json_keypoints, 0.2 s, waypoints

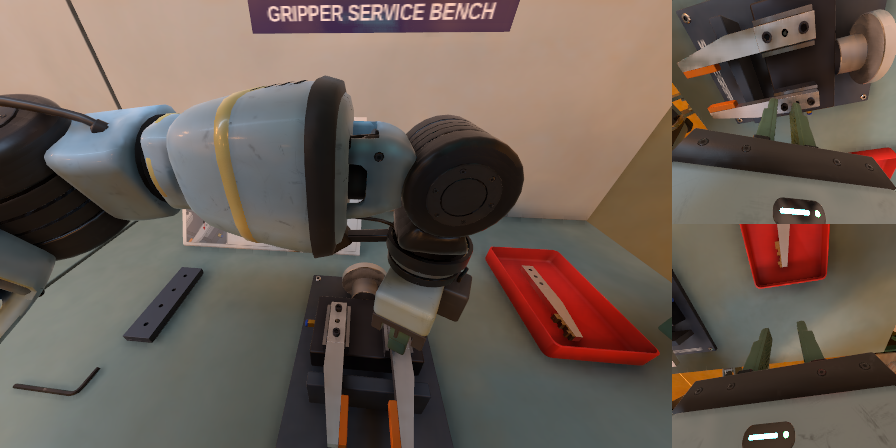R 355 -358 154, -1 -1 -100, 1 -100 1, 36. L 388 -80 93, 0 0 -100, 86 -51 0, 19. Base. Head 0 35. Camera 226 0 369, 82 0 -57, 0 -100 0
{"right": {"points": [355.8, -356.6, 274.0, 354.8, -329.6, 153.7, 355.1, -385.7, 154.2]}, "left": {"points": [387.5, -79.8, 212.8, 404.1, -89.9, 92.8, 370.9, -70.2, 92.7]}, "base": [0.0, 0.0, 0.000], "head": [0.002, 0.612]}

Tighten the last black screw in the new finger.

{"right": {"points": [355.7, -356.7, 274.0, 354.7, -329.7, 153.7, 355.0, -385.7, 154.2]}, "left": {"points": [387.7, -79.9, 212.7, 407.2, -80.3, 92.7, 368.6, -79.6, 92.6]}, "base": [0.0, 0.2, 0.000]}
